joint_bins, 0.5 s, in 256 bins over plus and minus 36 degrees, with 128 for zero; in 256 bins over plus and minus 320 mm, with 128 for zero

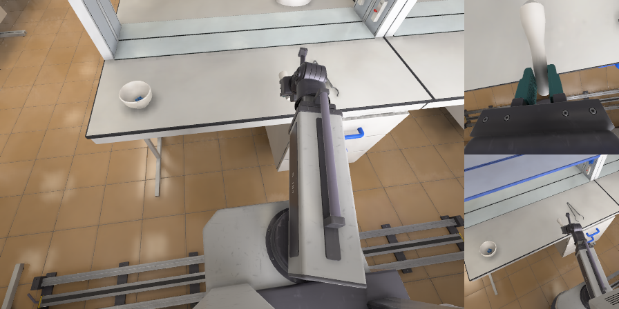R joints 15 3 9 9 -57 165, 551 -113 123, 57 -2 -82, -5 -100 0, 21. Torso joints 654. Camera 20 162 667, 48 -6 -88, -13 -99 0

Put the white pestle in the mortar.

127 128 128 128 129 127 0 127
